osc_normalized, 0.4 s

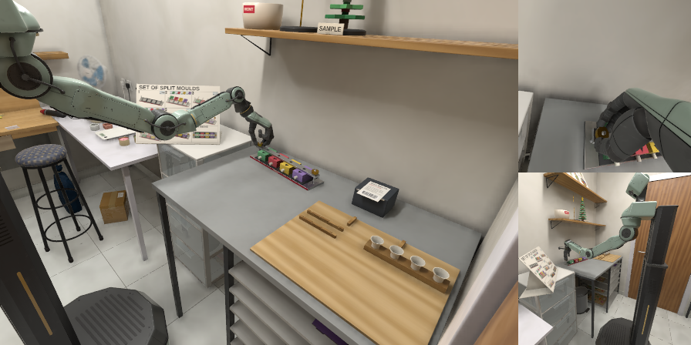R 850 -234 73, 0 0 -100, 71 -70 0, 18, tips 19 37 148, 31 73 150, 7 76 149, -13 49 73. Base. Camera -189 -947 594, 72 50 -48, 58 -81 3

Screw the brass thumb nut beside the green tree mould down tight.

[-0.003, 0.001, 0.000, 0.006, 0.008, -0.502, 0.93, 0.000, 0.000, 0.000, 0.000, 0.000, 0.000, 0.000, 0.000, 0.000, 0.000, 0.008, -0.019, 0.000, 0.000, 0.000]
